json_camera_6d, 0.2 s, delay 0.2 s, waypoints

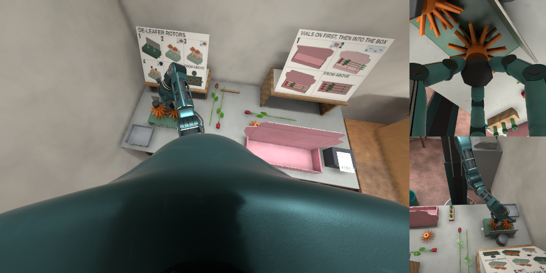R -187 -185 806, 1 37 93, 99 -14 5, 35, tips 0 -26 152, 22 12 152, -23 13 152. Base. Camera 863, 0 -38 -93
{"arm": {"position": [-0.187, -0.185, 0.806], "rotation": [-0.150, -0.918, 0.366, 0.989, -0.143, 0.048], "gripper": 0.035, "thumb": [0.000, -0.026, 0.152], "index": [0.022, 0.012, 0.152], "middle": [-0.023, 0.013, 0.152]}, "base": [0.000, 0.000, 0.000]}

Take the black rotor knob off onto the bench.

{"arm": {"position": [-0.187, -0.186, 0.802], "rotation": [-0.601, -0.742, 0.297, 0.799, -0.559, 0.219], "gripper": 0.021, "thumb": [0.000, -0.011, 0.146], "index": [0.002, 0.002, 0.142], "middle": [-0.005, 0.003, 0.142]}, "base": [0.000, 0.000, 0.000]}
